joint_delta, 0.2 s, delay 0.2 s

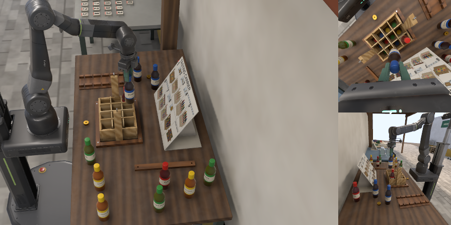R joints -15 20 86 0 74 46, 495 49 314, 0 -1 -100, 51 86 0, 25. Torso joints 484. Base. Camera 438 -1366 1500, 13 69 -71, 99 -14 4

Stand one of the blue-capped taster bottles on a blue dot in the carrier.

R462514551504433565475 B500500500
